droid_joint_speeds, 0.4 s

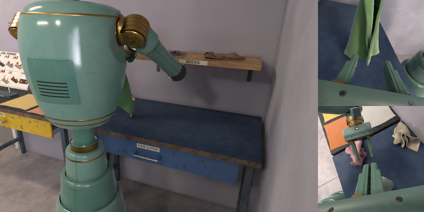R joints 45 31 -47 123 84 -92 31, 425 -30 1097, 30 60 -74, 90 -45 0, 3. L joints 51 25 -66 55 156 -96 -77, 438 71 943, -37 -85 -37, -92 40 0, 50. Torso joints 437. Base. Camera -892 -528 1390, 91 18 -36, 20 -98 2

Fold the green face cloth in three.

[0.00, 0.00, 0.00, 0.00, 0.00, 0.00, 0.00, 1.00, -0.07, -0.02, 0.06, 0.08, -0.13, 0.09, 0.01, 0.67, -0.001, 0.000, 0.000, 0.000]
